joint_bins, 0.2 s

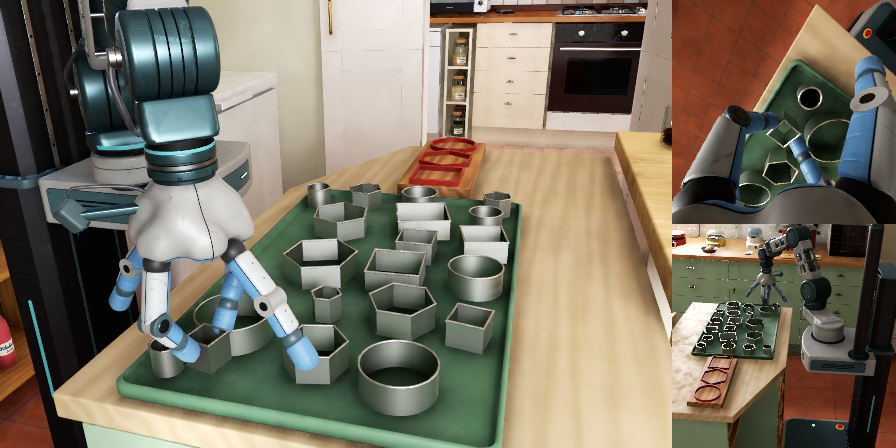R joints 67 -20 25 101 0 54 -125, 392 -445 66, 0 0 -100, 21 98 0, 28, tips 0 -23 157, 114 0 146, 0 24 157, -114 0 146. Torso joints 582. Base. Camera 673 -891 383, -29 88 -38, 95 30 -3

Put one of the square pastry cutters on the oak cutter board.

125 126 113 132 128 139 133 21 128 128 128 125 128 130 128 128 128 131 128 130 128 128 128 128
